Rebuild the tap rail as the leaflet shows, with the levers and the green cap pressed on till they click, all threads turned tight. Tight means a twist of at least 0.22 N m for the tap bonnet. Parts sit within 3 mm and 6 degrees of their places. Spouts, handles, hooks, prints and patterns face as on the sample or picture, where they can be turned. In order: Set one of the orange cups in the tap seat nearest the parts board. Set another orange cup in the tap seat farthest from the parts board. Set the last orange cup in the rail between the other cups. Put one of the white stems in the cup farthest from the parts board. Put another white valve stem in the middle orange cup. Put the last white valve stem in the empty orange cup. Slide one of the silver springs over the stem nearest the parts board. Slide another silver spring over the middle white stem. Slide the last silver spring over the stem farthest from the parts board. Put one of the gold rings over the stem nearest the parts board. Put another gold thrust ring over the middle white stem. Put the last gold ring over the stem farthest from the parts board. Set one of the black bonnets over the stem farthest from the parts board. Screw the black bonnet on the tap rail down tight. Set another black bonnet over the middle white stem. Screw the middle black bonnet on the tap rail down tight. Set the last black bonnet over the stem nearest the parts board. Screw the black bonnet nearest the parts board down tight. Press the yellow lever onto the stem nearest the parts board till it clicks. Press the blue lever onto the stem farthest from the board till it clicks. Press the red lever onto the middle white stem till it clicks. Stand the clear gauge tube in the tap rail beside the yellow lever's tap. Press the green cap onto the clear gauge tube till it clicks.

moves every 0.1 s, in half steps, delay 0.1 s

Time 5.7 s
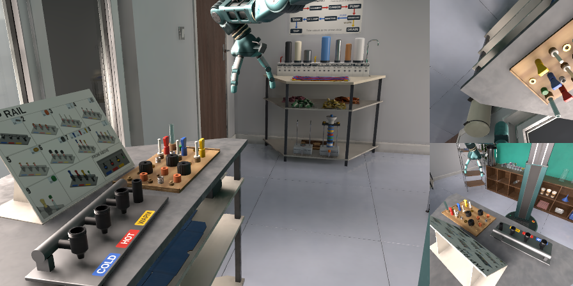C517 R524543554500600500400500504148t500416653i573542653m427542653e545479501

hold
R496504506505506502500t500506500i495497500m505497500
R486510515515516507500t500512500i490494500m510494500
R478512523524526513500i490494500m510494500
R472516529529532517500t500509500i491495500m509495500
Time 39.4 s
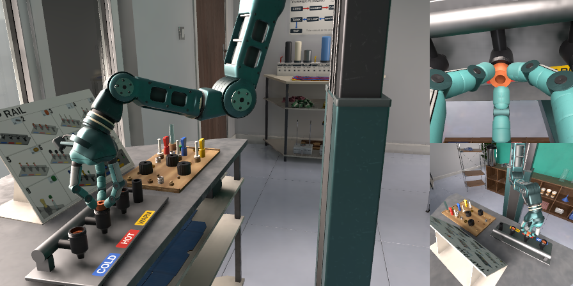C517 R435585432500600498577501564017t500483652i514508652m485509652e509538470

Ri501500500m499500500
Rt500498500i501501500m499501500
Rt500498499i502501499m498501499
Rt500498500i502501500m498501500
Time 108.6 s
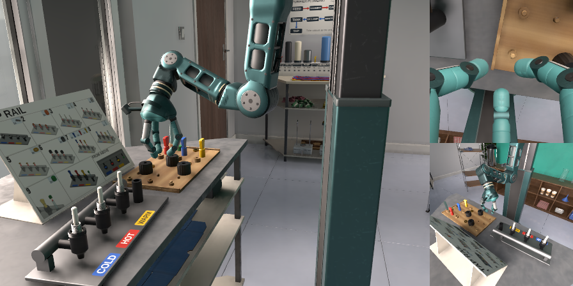C517 R460581504500600499561501580032t500476653i521512652m479512652e524542484

R531526597502496499500
R531526597
R531526597
R529526598502498499500
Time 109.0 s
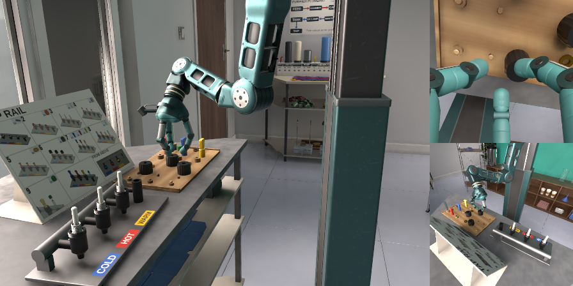C517 R467587526500600499559501581032t500476653i521512652m479512652e521540492

R528526596
R528528592502498499500
R521532566
R512532536
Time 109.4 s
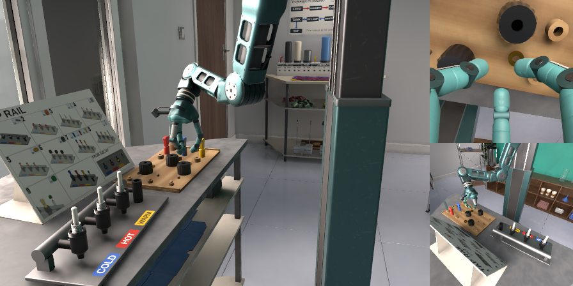C517 R473594544500600499558501582032t500476653i521512652m479512652e517537503

R505522513
R502508504503500501500
R500500500
hold
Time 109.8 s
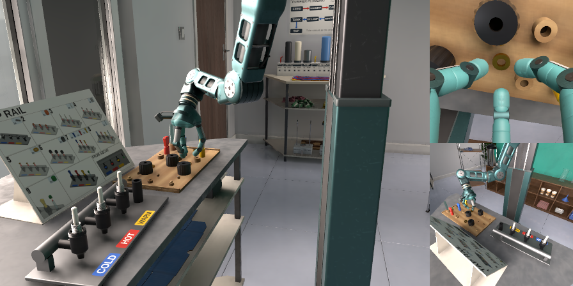C517 R474597546500600500558500582032t500476653i521512652m479512652e517537504

hold
hold
R499510498
R499520498
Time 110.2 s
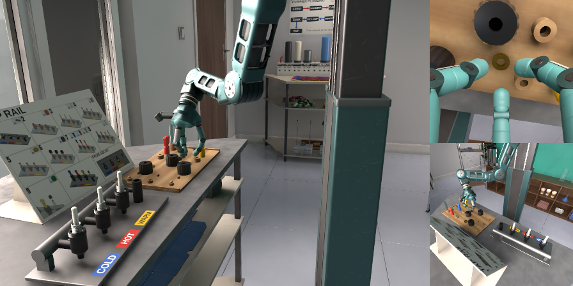C517 R474597546500600500558500582032t500476653i521512652m479512652e517537504

R499526498
R500528500
R500524500
R500516500
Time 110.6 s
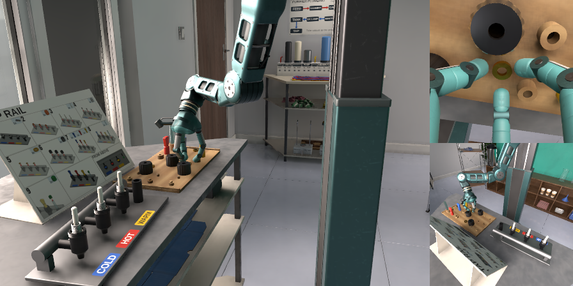C517 R474603546500600500558500582032t500476653i521512652m479512652e517537504

R500508500
hold
hold
R500502500m499500500
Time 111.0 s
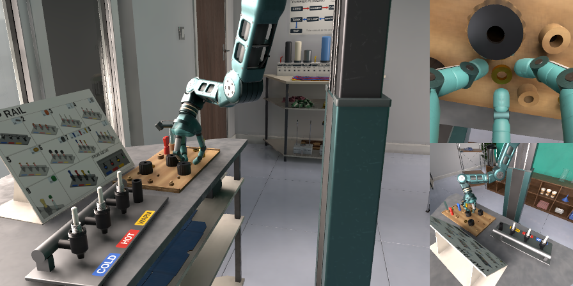C517 R474604546500600500558500582032t500476653i521512652m479512652e517537504

Rt500503500i498499500m502499500
Rt500505500i496498500m504498500
R500504500t500505500
Rt500505500i496498500m504498500
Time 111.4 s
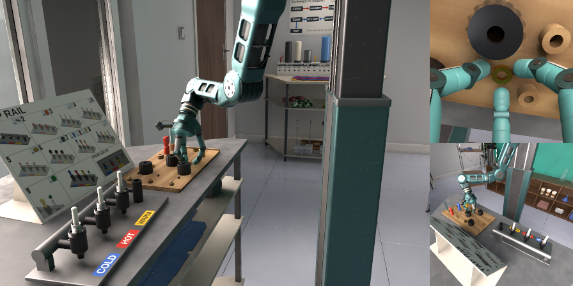C517 R474604546500600500558500582025t500479653i518511652m482510652e517537504

Rt500505500i496498500m504498500
Rt500505500i496498500m504498500
Rt500505500i496498500m504498500
Rt500505500i496498500m504498500
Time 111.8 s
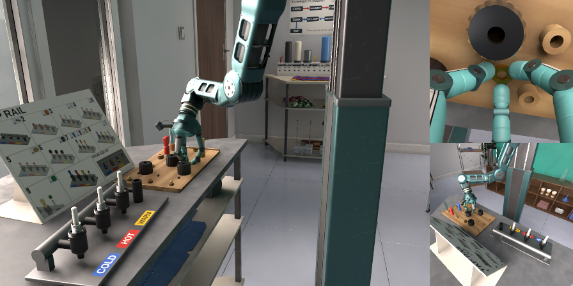C517 R474604546500600500558500582017t500484653i515509653m485509653e517537504

Rt500502499i497499499m503498499
Rt500505497i493496496m507496496
R500502500
R500492500
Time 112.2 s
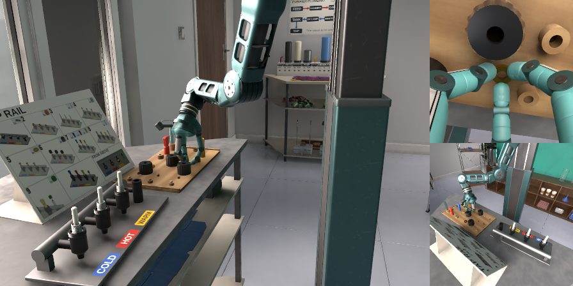C517 R474604546500600500558500582010t500487651i512507651m488507651e517537504

R501480497t500504499i495497498m505497498
R498464492t500504499i495497498m505497498
R492452481t500505498i494496497m506496497
R485450458i493496496m507496496
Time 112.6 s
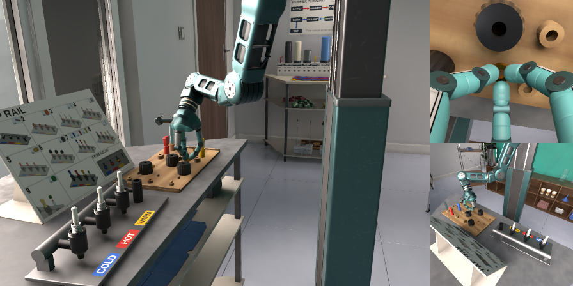C517 R473597544500600500558500582008t500488652i511506651m489506651e518538502

R477454435t500506496i492495495m508495495
R470462417t500507496i491495494m509495494
R467468407t500508496i490494494m510494494
R466470405500502500500
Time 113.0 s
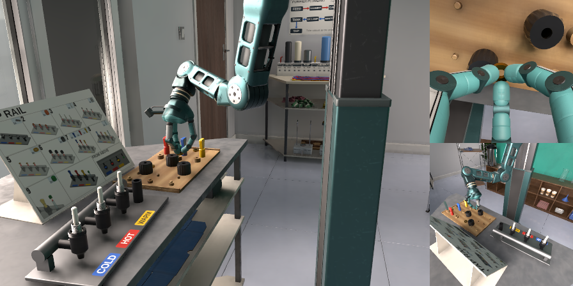C517 R467588527500600500558500582008t500488651i511506651m489506651e520540493

R466470405
R466472405
R466472405
R464470406498502501500
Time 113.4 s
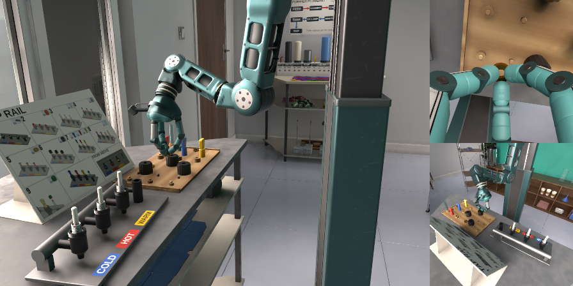C517 R459581506500600501559499581008t500488651i511506651m489506651e523541485

R466470405
R466470405
R464470406
R464470406
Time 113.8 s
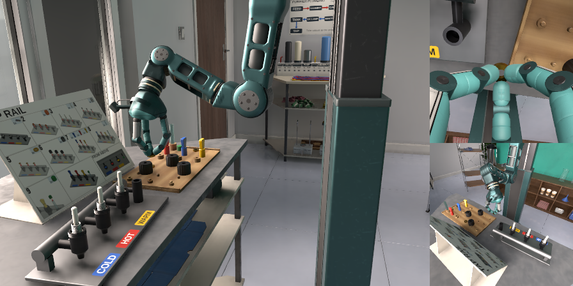C517 R451575485500600501559499581008t500488651i511506651m489506651e521541482

R467470407
R467472411498502501500
R469474415
R472476426
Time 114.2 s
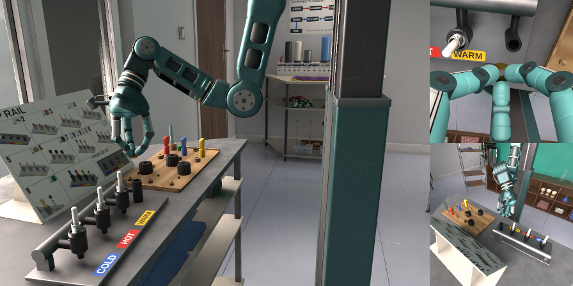C517 R444569465500600501560499580008t500488651i511506651m489506651e514540479

R478480441
R484486457
R489490470
R495496487
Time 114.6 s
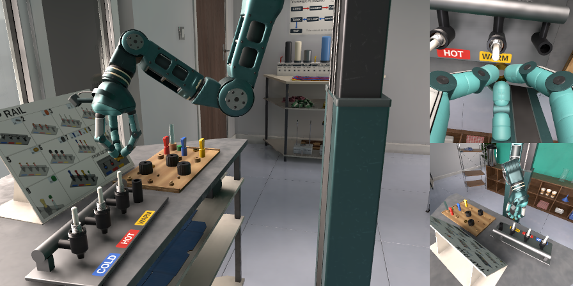C517 R440565455500600500560500580008t500488651i511506651m489506651e509539476

R498498496
hold
hold
R501514502
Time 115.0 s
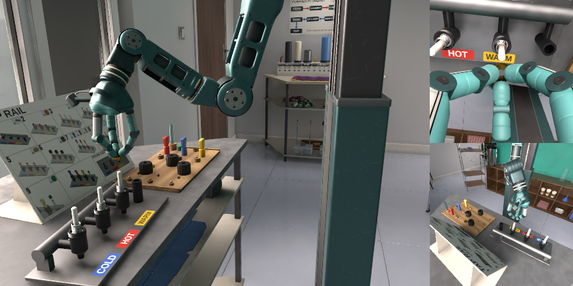C517 R440565455500600500560500580008t500488651i511506651m489506651e508539476

R502528504
R501532502
R503530501
R502522499
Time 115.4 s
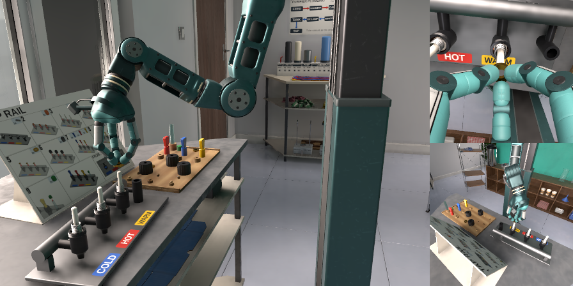C517 R440571455500600500560500580008t500488651i511506651m489506651e511539477

R500516500
R500512500
R500510500
hold
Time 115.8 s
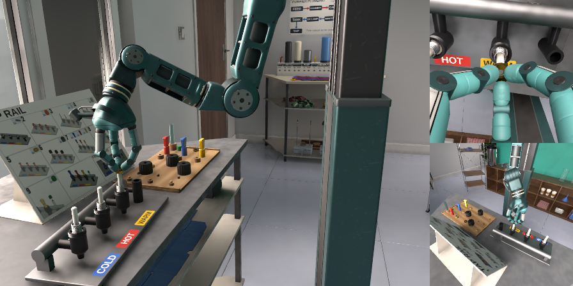C517 R440574455500600500560500580008t500488651i511506651m489506651e512540477

R500502500
hold
hold
R500508500
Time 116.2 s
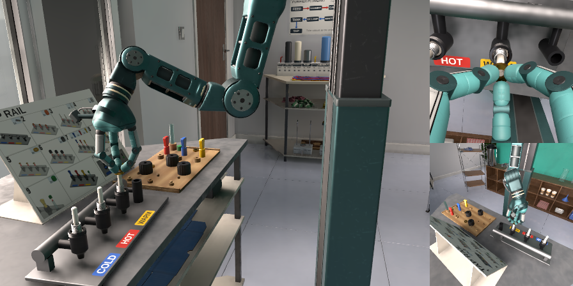C517 R440575455500600500560500580008t500488651i511506651m489506651e512540477

R500518500
R503526501
R503528501
R500524500
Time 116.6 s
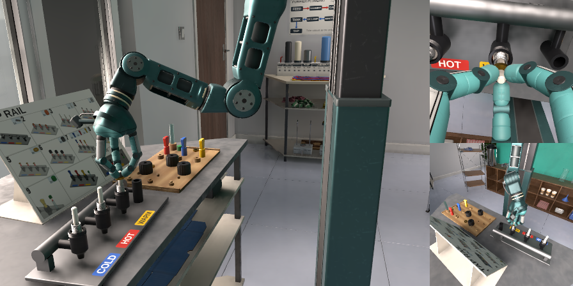C517 R441579455500600500560500580008t500488651i511506651m489506651e514540477

R498516501
R500508500t500503497i495497496m505497496
Rt500494500i503502500m497502500
Rt500488501i509505501m490506501
